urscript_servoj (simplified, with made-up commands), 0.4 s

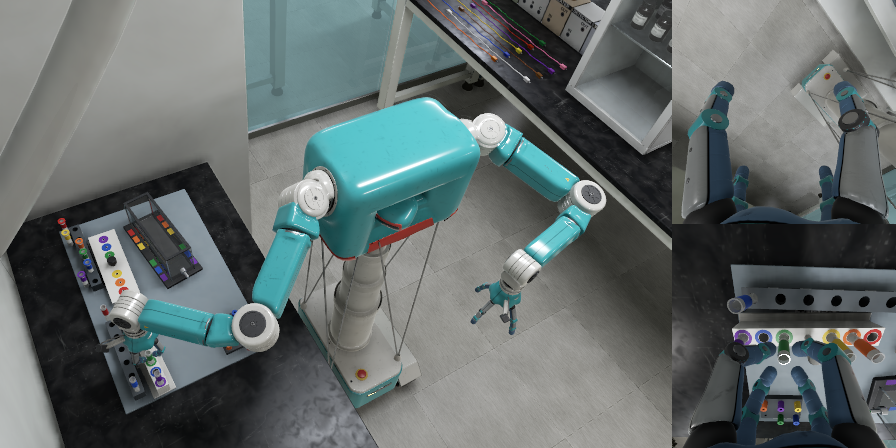R joints 57 48 127 91 107 87 -91, 63 -723 115, 0 1 -100, -73 68 1, 28, tips 0 -21 123, 21 0 123, 0 21 123, -21 0 123. L joints 67 44 -71 111 -103 88 -11, 394 144 152, 0 0 -100, 0 -100 0, 126, tips 0 73 123, 73 0 123, 0 -73 123, -73 0 123. Torso joints 501. Base. Camera 780 -725 1483, -50 37 -79, 49 86 9
right: servoj([0.9938, 0.8451, 2.2186, 1.5953, 1.8713, 1.5268, -1.5913])
right: rq_move(198)
right: set_thumb([0.000, -0.021, 0.123])
right: set_index([0.021, 0.000, 0.123])
right: set_middle([0.000, 0.021, 0.123])
right: set_ring([-0.021, 0.000, 0.123])
left: servoj([1.1780, 0.7724, -1.2388, 1.9448, -1.8037, 1.5287, -0.1862])
left: rq_move(0)
left: set_thumb([0.000, 0.073, 0.123])
left: set_index([0.073, 0.000, 0.123])
left: set_middle([0.000, -0.073, 0.123])
left: set_ring([-0.073, 0.000, 0.123])
set_torso([0.501])
set_base([0.000, 0.000, 0.0000])

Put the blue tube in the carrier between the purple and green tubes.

right: servoj([1.0138, 0.9198, 2.1486, 1.3650, 1.8127, 1.5406, -1.3715])
right: rq_move(196)
right: set_thumb([0.000, -0.022, 0.123])
right: set_index([0.022, 0.000, 0.123])
right: set_middle([0.000, 0.022, 0.123])
set_base([0.000, 0.000, -0.0001])
